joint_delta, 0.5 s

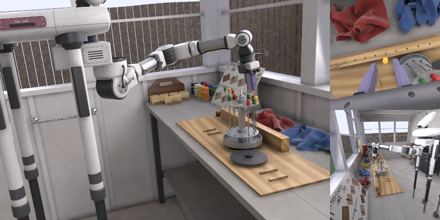R joints -40 102 84 79 86 90 -40, 864 -11 1076, 17 0 -98, -1 -100 0, 34. Torso joints 684. Base. Camera 111 -1238 1376, 25 93 -26, 96 -28 -8

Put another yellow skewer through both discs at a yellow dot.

R492475521520521472491500 B500500500
